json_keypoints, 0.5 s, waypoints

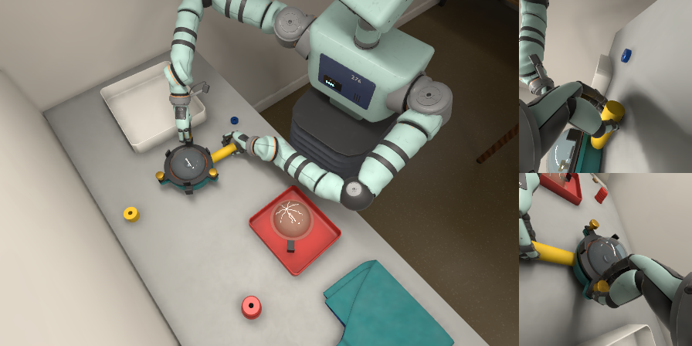R 495 -323 88, -1 -1 -100, 79 61 -2, 19, tips 13 25 104, 18 56 105, 3 56 105. L 411 -214 23, 36 -40 -84, 19 92 -35, 25, tips 11 -20 104, 17 -58 105, 2 -58 105. Base. Camera 816 268 979, -37 -31 -88, -66 75 1
{"right": {"points": [496.1, -322.1, 207.9, 479.5, -335.2, 88.2, 510.0, -311.6, 87.7], "thumb": [13.3, 24.5, 104.0], "index": [17.6, 55.7, 105.1], "middle": [3.1, 55.6, 105.1]}, "left": {"points": [367.8, -166.9, 123.9, 415.5, -193.5, 14.7, 407.0, -235.1, 30.5], "thumb": [11.2, -20.3, 104.0], "index": [17.1, -58.1, 105.0], "middle": [1.8, -58.4, 105.3]}, "base": [0.0, 0.0, 0.000]}

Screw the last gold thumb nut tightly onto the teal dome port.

{"right": {"points": [496.6, -322.8, 207.9, 484.6, -319.8, 87.9, 507.5, -326.5, 87.9], "thumb": [14.0, 38.8, 99.7], "index": [16.8, 44.7, 101.6], "middle": [3.5, 49.7, 102.7]}, "left": {"points": [366.9, -167.4, 124.6, 413.7, -199.1, 17.7, 408.4, -227.2, 28.0], "thumb": [21.2, -71.5, 68.0], "index": [16.4, -19.6, 82.0], "middle": [4.5, -33.5, 92.4]}, "base": [-0.1, -0.1, 0.000]}
